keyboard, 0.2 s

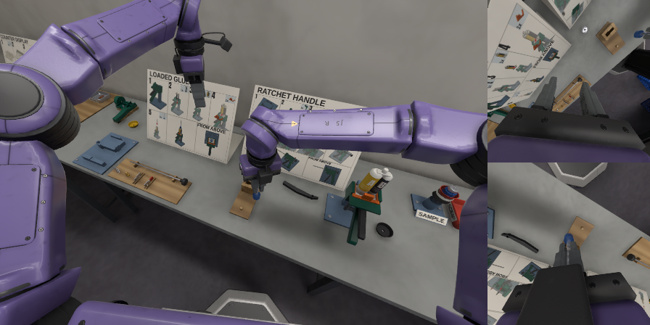R 40 453 295, -1 100 0, -97 -1 -26, 8. L -128 296 501, 0 100 -1, 13 -1 -99, 46. Base. Camera 607, 0 76 65, 100 0 0

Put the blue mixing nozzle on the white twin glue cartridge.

R> d43 r32 s1 q17 x8
